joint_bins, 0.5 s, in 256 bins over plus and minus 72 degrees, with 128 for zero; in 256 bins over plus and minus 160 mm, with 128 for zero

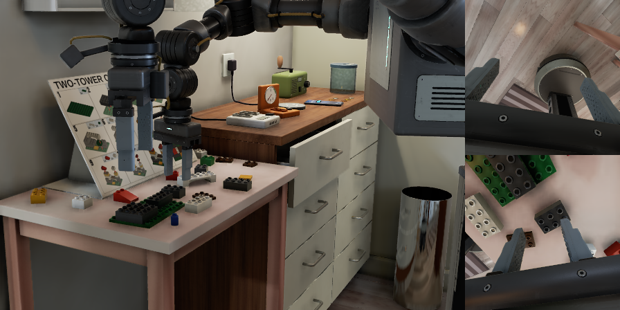R joints 91 26 -110 93 -71 0 -77, 542 -215 61, 1 0 -100, 80 -60 1, 48. L joints 122 39 -123 105 -72 21 152, 515 320 239, 0 0 -100, 0 -100 0, 110. Torso joints 718. Base. Camera 327 1155 441, 6 -97 -24, -100 -7 1

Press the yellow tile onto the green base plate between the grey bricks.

127 160 130 155 126 119 178 112 128 128 128 128 128 128 128 255 128 128 128 128
